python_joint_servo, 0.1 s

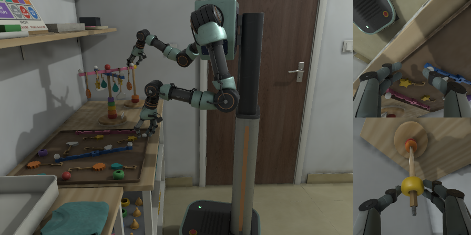R joints 38 20 82 8 -93 -71, 672 -425 1112, 45 -21 -87, 43 90 0, 40, tips 0 -29 145, 12 29 147, -12 28 147. L joints -23 5 123 7 -84 -117, 359 238 893, 28 -6 -96, 49 87 9, 42, tips 0 30 145, 12 -29 146, -12 -29 147. Torso joints 846. Base. Camera -94 1367 1390, 24 -91 -33, -97 -24 -2
right.servo_j([0.671, 0.357, 1.434, 0.139, -1.620, -1.241])
right.gripper.move(0.040)
right.move_thumb(0.000, -0.029, 0.145)
right.move_index(0.012, 0.029, 0.147)
right.move_middle(-0.012, 0.028, 0.147)
left.servo_j([-0.397, 0.088, 2.153, 0.128, -1.461, -2.050])
left.gripper.move(0.042)
left.move_thumb(0.000, 0.030, 0.145)
left.move_index(0.012, -0.029, 0.146)
left.move_middle(-0.012, -0.029, 0.147)
torso.move(0.846)
base.move(0.000, 0.000, 0.000)

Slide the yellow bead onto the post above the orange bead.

right.servo_j([0.618, 0.345, 1.392, 0.130, -1.527, -1.234])
right.gripper.move(0.025)
right.move_thumb(0.000, -0.019, 0.143)
right.move_index(0.012, 0.021, 0.145)
right.move_middle(-0.012, 0.021, 0.145)
